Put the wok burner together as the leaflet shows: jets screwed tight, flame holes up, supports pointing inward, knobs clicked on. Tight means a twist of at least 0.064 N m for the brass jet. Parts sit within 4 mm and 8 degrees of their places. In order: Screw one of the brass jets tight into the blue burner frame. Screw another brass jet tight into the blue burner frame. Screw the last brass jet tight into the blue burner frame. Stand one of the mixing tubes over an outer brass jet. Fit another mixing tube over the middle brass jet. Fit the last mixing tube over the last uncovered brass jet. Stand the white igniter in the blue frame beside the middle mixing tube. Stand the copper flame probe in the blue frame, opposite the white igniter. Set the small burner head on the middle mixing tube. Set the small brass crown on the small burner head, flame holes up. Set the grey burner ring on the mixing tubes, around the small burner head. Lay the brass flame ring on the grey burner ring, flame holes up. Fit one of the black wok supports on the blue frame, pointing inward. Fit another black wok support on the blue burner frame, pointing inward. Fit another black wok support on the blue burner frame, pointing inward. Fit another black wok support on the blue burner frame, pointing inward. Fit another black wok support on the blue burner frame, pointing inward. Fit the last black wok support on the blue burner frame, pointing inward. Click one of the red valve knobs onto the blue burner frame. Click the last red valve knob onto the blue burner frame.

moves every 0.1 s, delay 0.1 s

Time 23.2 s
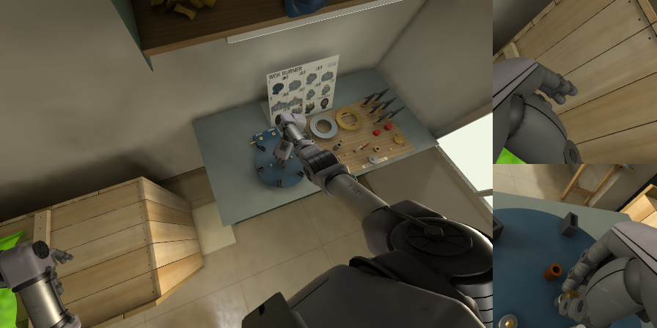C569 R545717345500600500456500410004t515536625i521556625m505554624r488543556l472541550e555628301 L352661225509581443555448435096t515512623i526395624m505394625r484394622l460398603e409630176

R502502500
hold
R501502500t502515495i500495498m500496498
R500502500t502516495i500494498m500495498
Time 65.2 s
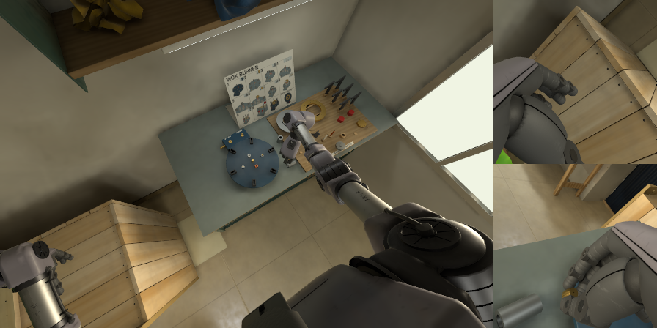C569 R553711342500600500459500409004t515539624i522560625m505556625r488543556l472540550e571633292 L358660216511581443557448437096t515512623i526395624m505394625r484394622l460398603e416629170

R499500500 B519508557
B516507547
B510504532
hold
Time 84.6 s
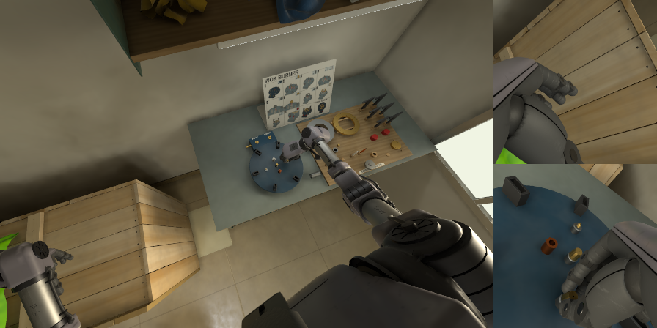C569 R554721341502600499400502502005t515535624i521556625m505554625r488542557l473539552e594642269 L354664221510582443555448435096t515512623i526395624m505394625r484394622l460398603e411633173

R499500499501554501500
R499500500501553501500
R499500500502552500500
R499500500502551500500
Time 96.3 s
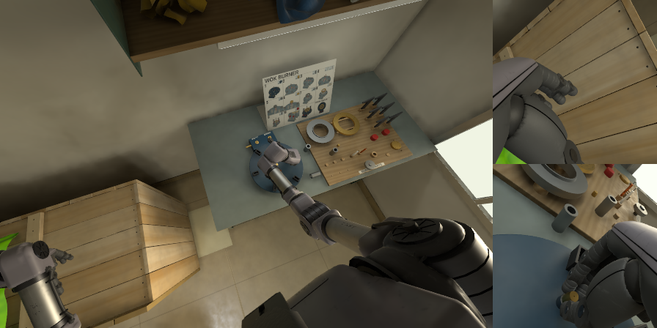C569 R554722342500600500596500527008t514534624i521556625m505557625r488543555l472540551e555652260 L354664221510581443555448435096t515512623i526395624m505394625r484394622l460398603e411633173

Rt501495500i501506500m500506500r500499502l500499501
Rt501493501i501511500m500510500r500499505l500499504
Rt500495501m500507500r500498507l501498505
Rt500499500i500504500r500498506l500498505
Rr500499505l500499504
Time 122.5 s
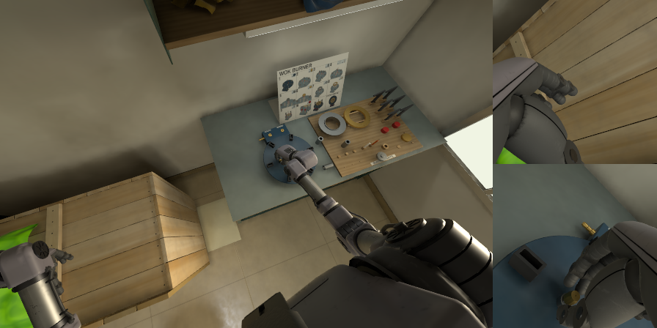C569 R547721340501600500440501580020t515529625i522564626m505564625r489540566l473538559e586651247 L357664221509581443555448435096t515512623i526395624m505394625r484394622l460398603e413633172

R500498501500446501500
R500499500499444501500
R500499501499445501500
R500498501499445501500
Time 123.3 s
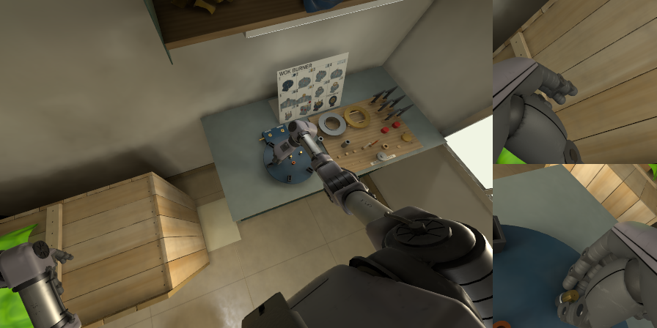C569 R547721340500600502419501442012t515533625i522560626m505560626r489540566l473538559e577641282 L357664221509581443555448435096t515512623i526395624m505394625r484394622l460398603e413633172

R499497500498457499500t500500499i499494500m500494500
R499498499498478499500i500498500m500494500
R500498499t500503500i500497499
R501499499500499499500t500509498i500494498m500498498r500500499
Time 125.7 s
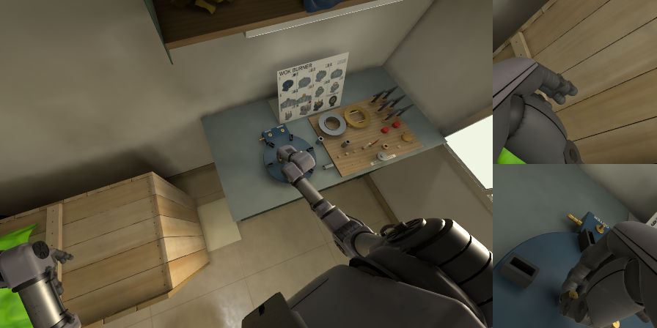C569 R547721340499600499474501597004t515536625i521556626m505554625r488542556l472540551e583651244 L357664221509581443555448435096t515512623i526395624m505394625r484394622l460398603e413633172

R499500500500553499500
R499499501500554499500
R499499501500555499500t504515495r500501500
R499499501501554499500
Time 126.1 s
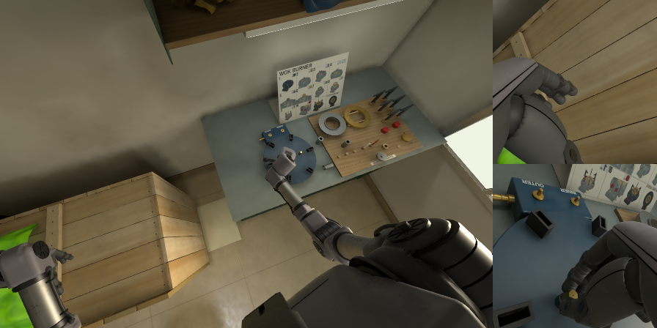C569 R547721340499600499550501587004t515536625i521556626m505554625r488542556l472540551e567653244 L357664221509581443555448435096t515512623i526395624m505394625r484394622l460398603e413633172

R500499501501554499500
R500499501500554500500
R500499501499554500500
R500499500499554499500
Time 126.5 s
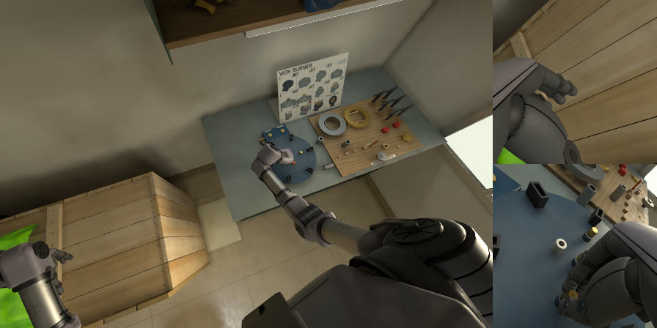C569 R547721340499600500596501528004t516536625i521556626m505554625r488543556l472540551e553651257 L357664221509581443555448435096t515512623i526395624m505394625r484394622l460398603e413633172

R500499500499555499500
R501499500499554500500
R501499500499555500500
R500499499499546500500
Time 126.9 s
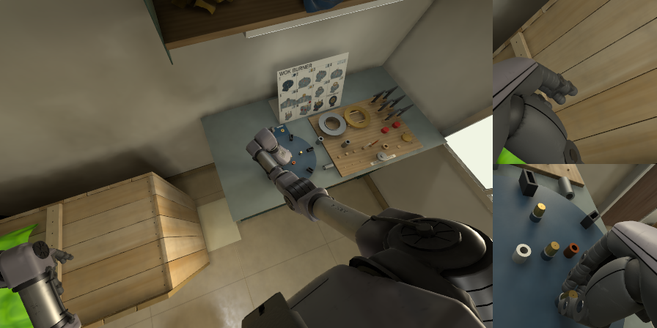C569 R547721340499600501588501452004t516536625i521556626m505554624r488543556l472540551e545642277 L356664221509581443555448435096t515512623i526395624m505394625r484394622l460398603e413633172

R500498499499524500500
R501499499499509500500
hold
R500499500
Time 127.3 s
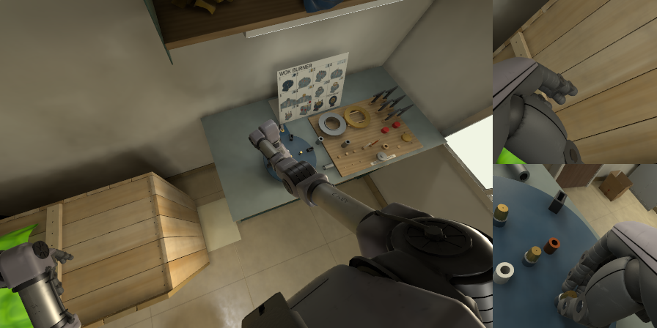C569 R547721340500600500569500427004t516535625i521556626m505553624r488543556l472540551e543635288 L356664221509581443555448435096t515512623i526395624m505394625r484394622l460398603e413633172

hold
Rt501516495m500497499
R500500500
hold
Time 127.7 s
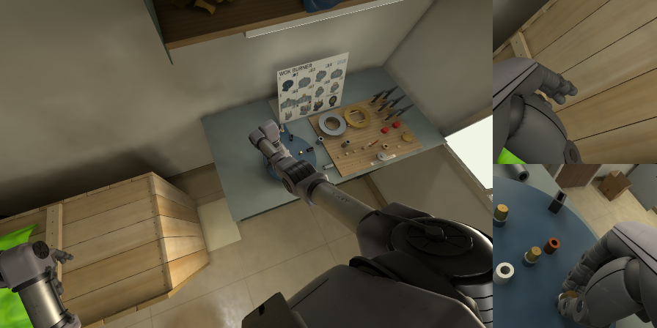C569 R547721340500600500568500427004t516536625i521556626m505554625r488543556l472540551e543634289 L356664221509581443555448435096t515512623i526395624m505394625r484394622l460398603e413633172

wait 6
Rt501512496i499492498m500497499
Rt500504499i500497500m500499500
Rt500499500i500500499m500501500
Ri500500499
Ri500501500m500501500
Rt500500499i500501500m500502500
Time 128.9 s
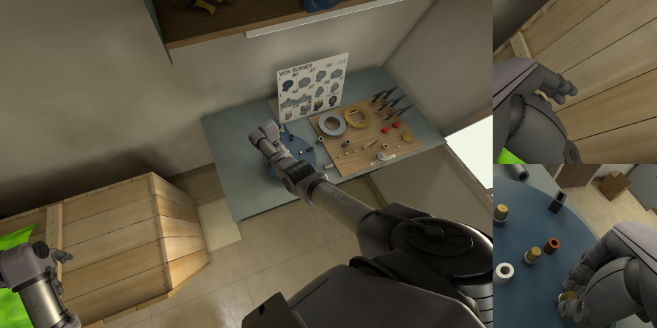C569 R547721340500600500568500427008t516533625i521557626m505554625r488543556l472540551e543634289 L356664221509581443555448435096t515512623i526395624m505394625r484394622l460398603e413633172

Rt500498500i500503500m500504500
Rt500494500i501507499m500509500r500499503l500499502
Rt500494499i501507499m500508500r500499505l501498505
Rt500497499i500504499r500499505l501498506
Ri500501500r500499505l500498505
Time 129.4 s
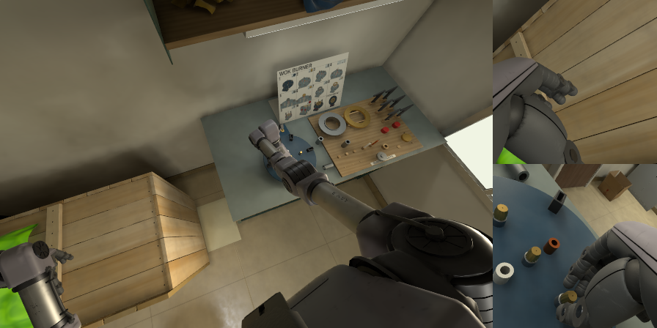C569 R547721340500600500569500427021t516528624i522565625m505564625r488542560l473539554e543634289 L356664221509581443555448435096t515512623i526395624m505394625r484394622l460398603e413633172

Rt500501500r500499504l500499504
R500500500500496500500r500499504
R500500500500478500500
R500500500500459500500l500500501
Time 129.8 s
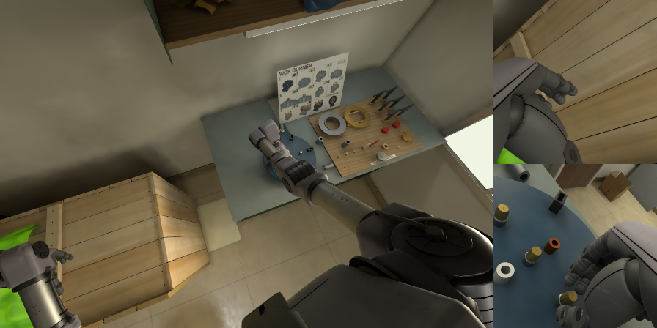C569 R547721340500600500570500429021t516529624i522565625m505564625r489541565l473537559e543634289 L357664221509581443555448435096t515512623i526395624m505394625r484394622l460398603e413633172

R500500499500449500500
R500500500501446500500
R500500500501446500500
R499501499501445500500
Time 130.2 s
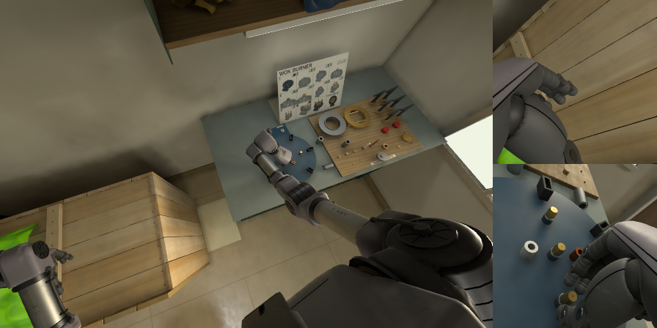C569 R547721340499600499599501486021t516529624i522565625m505564625r489541566l473537560e546645271 L356664221509581443555448435096t515512623i526395624m505394625r484394622l460398603e413633172

R500500500501445500500
R500500500502446500500
R500500500502445500500
R499500499501446501500
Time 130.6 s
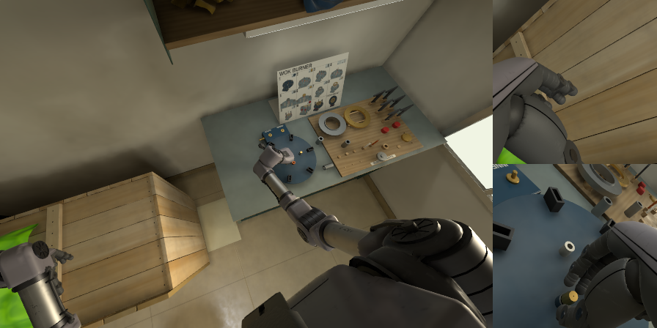C569 R547721340500600499573501568021t516529624i522565625m505564625r489541566l473537560e560653248 L356664221509581443555448435096t515512623i526395624m505394625r484394622l460398603e413633172

R500499500501446501500
R500499500501445501500
R501499500501446501500
R500499501501446501500
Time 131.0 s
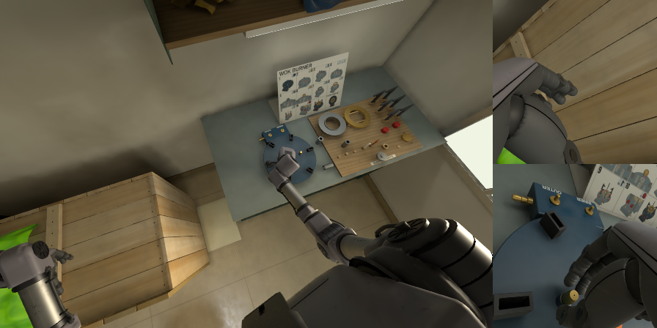C569 R547721340500600499515501599021t516529624i522565625m505564625r489541566l473537560e572653242 L357664221509581443555448435096t515512623i526395624m505394625r484394622l460398603e413633172

R501499501501446501500
R500499500501447501500
R500499500500447501500
R500499500499447501500
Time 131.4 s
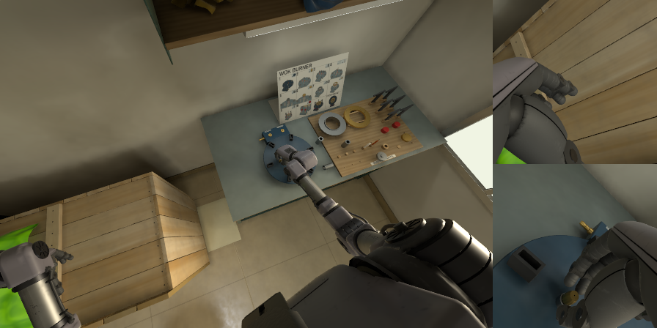C569 R547721340501600500441501581021t516529624i522565625m505564625r489541566l473537560e587650248 L357664221509581443555448435096t515512623i526395624m505394625r484394622l460398603e413633172

R500498501499445501500
R500498501499445502500
R500498501499445502500
R500498501499445501500i500499500m500499500
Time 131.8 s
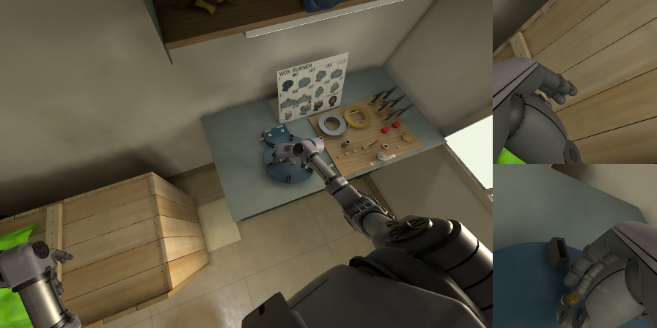C569 R547721339501600501402501518021t516529624i522565625m505564625r489541566l473537560e591645265 L357664221509581443555448435096t515512623i526395624m505394625r484394622l460398603e413633172

R500498501499445500500t499504500i500496500m500495500
R499499500499446500500i500495500
R500499500499445500500t500504500i500495500m500495500
R500498500499448499500t500504500i500495500m500495500
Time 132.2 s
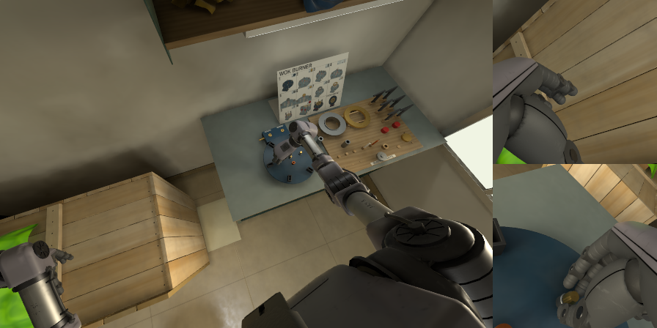C569 R548721340500600502418501443015t515532624i522562625m505561625r489541566l473537560e576640284 L357664221509581443555448435096t515512623i526395624m505394625r484394622l460398603e413633172

R499498500498466499500t500504500i500495500m500495500
R498499500499485499500t500499500i500495500m500495500
Ri500499500m500495500
Rt500506499i500497499m500498499
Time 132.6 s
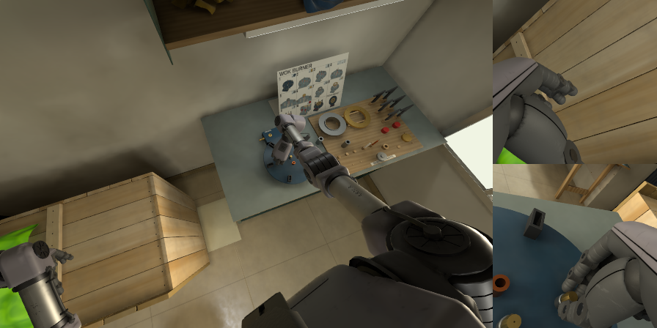C569 R547721340499600500455500410009t515532625i521557626m505555626r489541566l473537560e560633295 L357664221509581443555448435096t515512623i526395624m505394625r484394622l460398603e413633172

Rt501514496i500496498m500498498r500500497l500500498
hold
Ri500495498m500497498r500500497l500500497
Rm500495498r500500497
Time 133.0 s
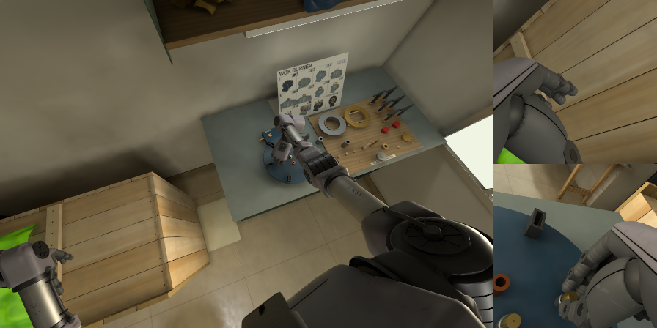C569 R548721340500600501455500410007t515534624i521557625m505555625r489541564l473537558e560633295 L357664221509581443555448435096t515512623i526395624m505394625r484394622l460398603e413633172

R500500499499502500500t502513496i499493497m500494497l500500498
R500500499500520500500t502515495r500500497l500500498
R500500500500540500500r500501497l500500498
R501500499500552500500i499492497m500497498l500500498
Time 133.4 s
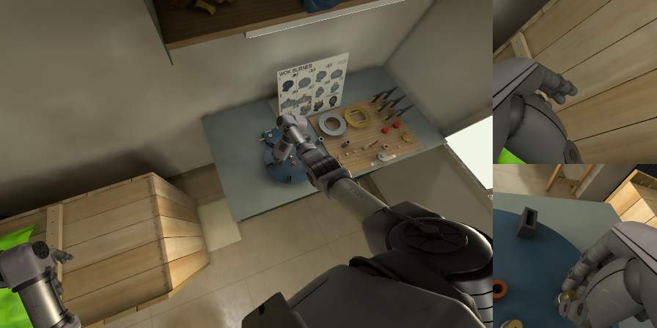C569 R547721340500600501440501420005t515535624i521557625m505553624r489541560l473537555e563634293 L356664221509582443555448435096t515512623i526395624m505394625r484394622l460398603e413633172

R500500499500555501500r500501497l500501498
R499500499500555501500
R499500499500554501500
R499500500500554501500t503513496m500494498r500501499l500501498
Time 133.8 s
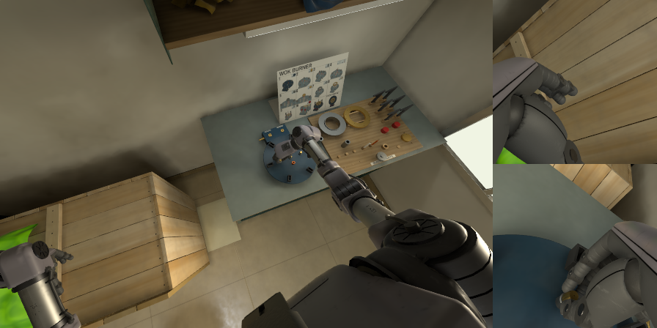C569 R547721340501600499400501494005t514535624i521556625m505555624r488542556l473538553e588644272 L357664221509582443555448435096t515512623i526395624m505394625r484394622l460398603e413633172

R499500500501555501500
R499500500501554501500
R499500500501554501500
R499500500501554500500l500501500
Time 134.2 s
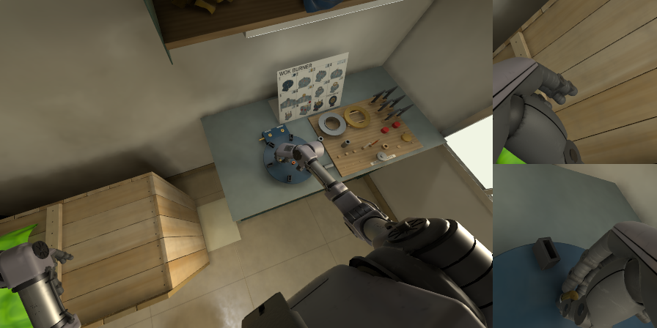C569 R547721340500600499419501558005t514535624i521556625m505554625r488543556l472539551e592647257 L357664221509581443555448435096t515512623i526395624m505394625r484394622l460398603e413633172

R499499500501553500500
R499499500501552500500
R499500501501551499500
R499500501501552499500
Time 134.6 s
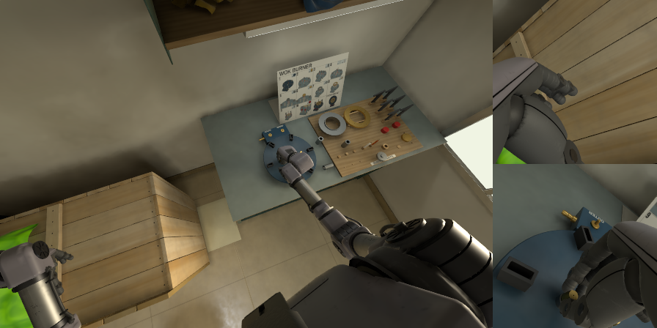C569 R547721340499600499481501598005t515536624i521556625m505555625r488543556l472540551e582652244 L357664221509581443555448435096t515512623i526395624m505394625r484394622l460398603e413633172

R499499501501553499500
R500499501501554499500
R500500501500554498500
R500499501500555499500
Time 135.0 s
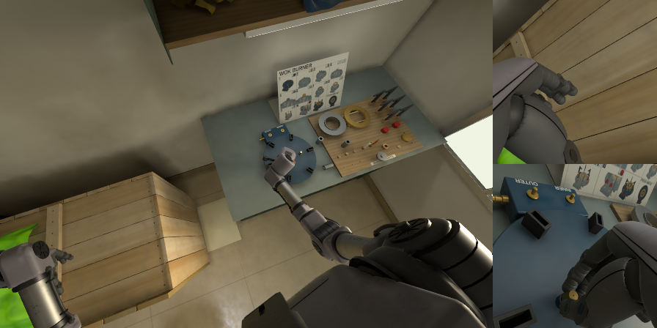C569 R547721340498600500554501584005t515536624i521556625m505554625r488543556l472540551e566653244 L356664221509581443555448435096t515512623i526395624m505394625r484394622l460398603e413633172

R500499500500554499500
R500499500499555499500
R500499500499554499500
R501499500499555499500
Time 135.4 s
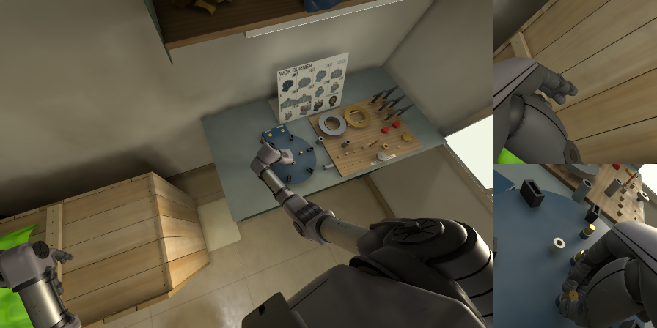C569 R547721340499600500597501522005t515536624i521556625m505554625r488543556l472540551e552651258 L357664221509581443555448435096t515512623i526395624m505394625r484394622l460398603e413633172

R501499500499555499500
R501499500499554500500
R501499499499553500500
R501498499498540500500
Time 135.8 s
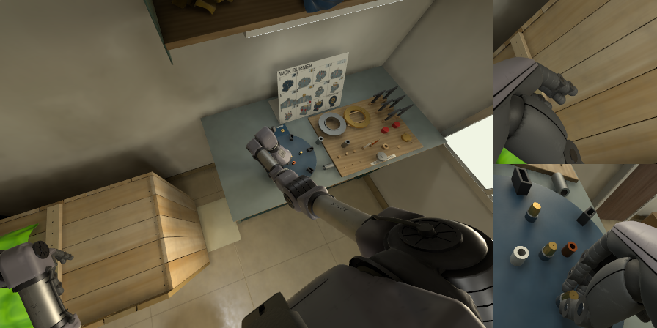C569 R548721340499600501585501447005t515535624i521556625m505554625r488543556l472540551e544641279 L356664221509581443555448435096t515512623i526395624m505394625r484394622l460398603e413633172

R500498499498519500500
hold
hold
Rt503513496i499494498m500496498
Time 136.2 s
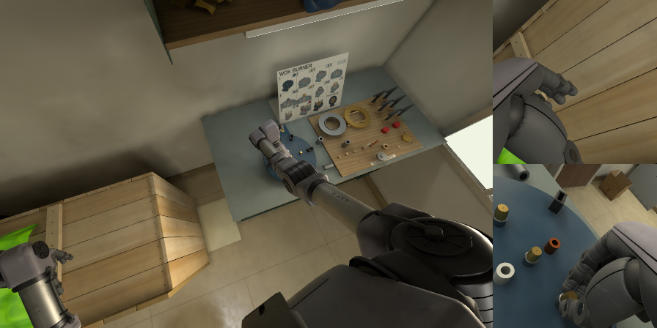C569 R548721340499600500569501427005t515535624i521556625m505554625r488543556l472540551e543634289 L356664221509581443555448435096t515512623i526395624m505394625r484394622l460398603e413633172

Rt501506498i500497499m500498499
Rt499500500i500501500m500501500
Rt499499500
R500500500i500501500m500501500
Rt500500499i500501500m500501500
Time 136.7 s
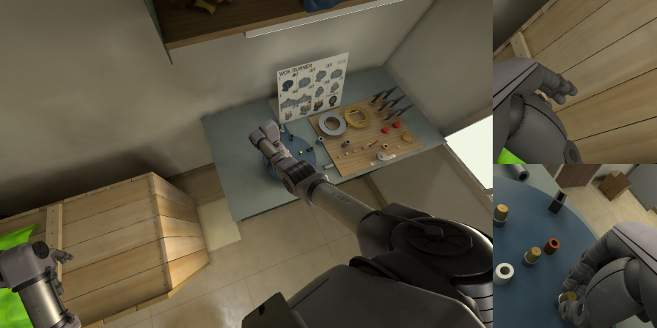C569 R548721340499600500569500427008t515533625i521557625m505555625r488543556l472540551e543634289 L356664221509581443555448435096t515512623i526395624m505394625r484394622l460398603e413633172

Rt500499500i500502500m500502500
Rt500495500i501506500m500508500r500499502l500499501
Rm500509500r500499505l500499504
Rm500506500r500497506l501498505
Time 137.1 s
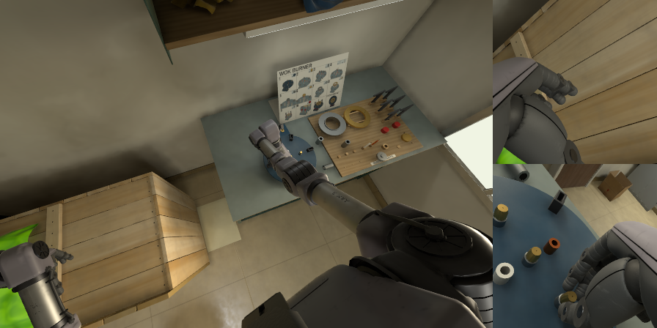C569 R548721340499600500569500427016t515530624i522561625m505560625r488542557l472539552e543634289 L356664221509581443555448435096t515512623i526395624m505394625r484394622l460398603e413633172

R500500500500499500500t501500500r500498506l500498505
R500500500500484500500i500501500r500499505l500499504
R500500500500464500500t500501500l500500503
R499501499501451500500r500500502
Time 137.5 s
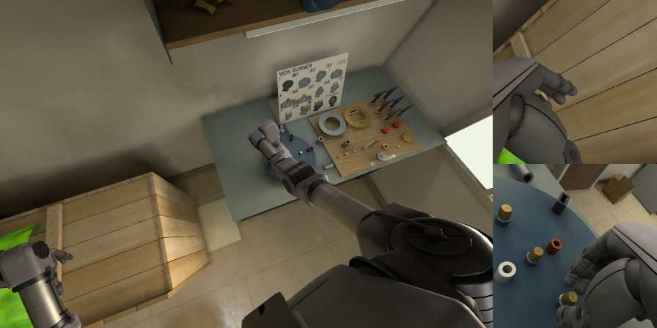C569 R548721340499600500575500434020t515529624i522564625m505564625r489540564l473537557e543636287 L357664221509582443555448435096t515512623i526395624m505394625r484394622l460398603e413633172

R499501500501447500500
R500500500501445499500r500500501
R500500500501446499500
R500500500501445500500
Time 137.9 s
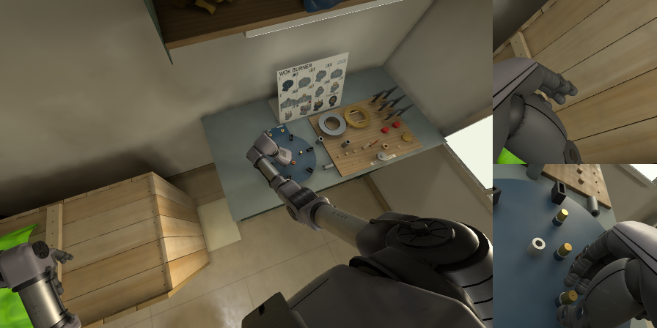C569 R547721340500600499599501510020t515529624i522564625m505564625r489540566l473538559e550649262 L356664221509581443555448435096t515512623i526395624m505394625r484394622l460398603e413633172

R500500500501446500500
R500500500501445500500
R500500499501445501500
R500499500501446501500
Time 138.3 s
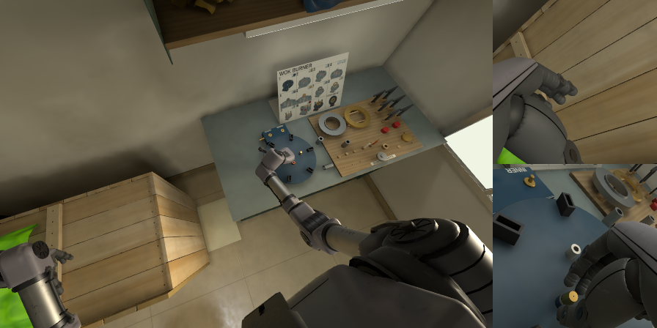C569 R547721340500600499571501571020t515529624i522564625m505564625r489540566l473538559e559653249 L356664221509581443555448435096t515512623i526395624m505394625r484394622l460398603e413633172

R500499500501446501500
R500499500501446501500
R500499500501447501500
R500499500501449501500
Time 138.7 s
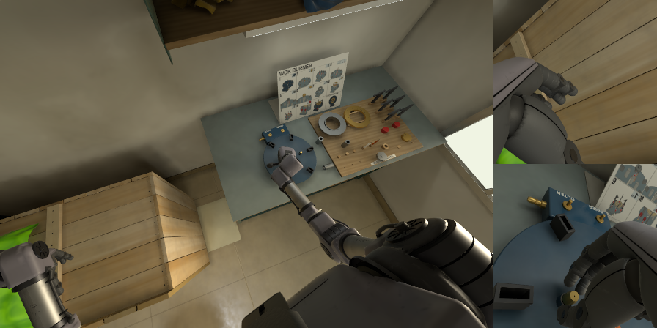C569 R547721340501600499501501600020t515529624i522564625m505564625r489540566l473538559e575653242 L356664221509581443555448435096t515512623i526395624m505394625r484394622l460398603e413633172

R500499500501448501500
R501499500500448501500
R501499501500446501500
R500498501500446502500
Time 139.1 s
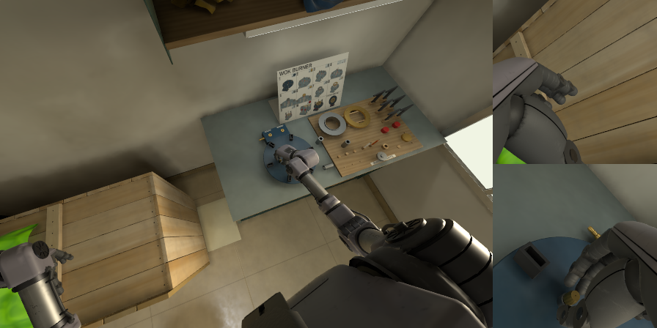C569 R547721339502600500433501574020t515529624i522564625m505564625r489540566l473538559e589649250 L357664221509581443555448435096t515512623i526395624m505394625r484394622l460398603e413633172

R500498500499445502500
R500498501499445501500
R500498501499446501500
R500499501499446501500t500504500i500497500m500497500
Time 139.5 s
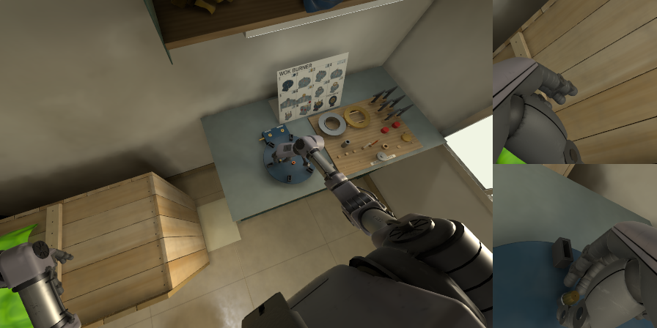C569 R547721340501600501400501497020t515529624i522564625m505564625r489540566l473538559e587643272 L357664221509581443555448435096t515512623i526395624m505394625r484394622l460398603e413633172

R500499500499445500500t500505500i500496500m500496500
R499499500499446500500t500505500i500496500m500496500
R500499500499445499500t500505500i500496500m500496500
R499498500499456499500t500503500i500496500m500496500
